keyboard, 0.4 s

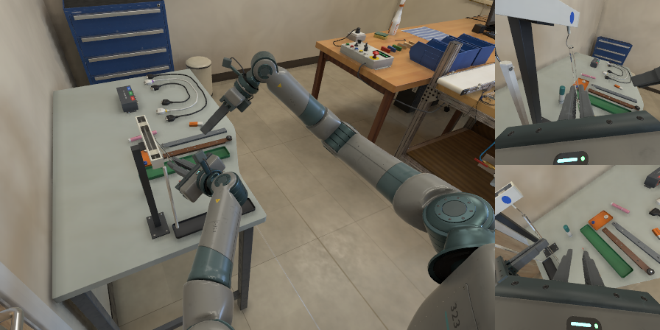R -110 531 752, -65 76 -9, 25 31 92, 26. L -197 575 629, -67 30 68, 61 -32 73, 8. Camera 772, 2 67 74, 100 -3 0

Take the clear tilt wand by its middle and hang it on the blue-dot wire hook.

L> a7 f3 s3 k2 j4 x8
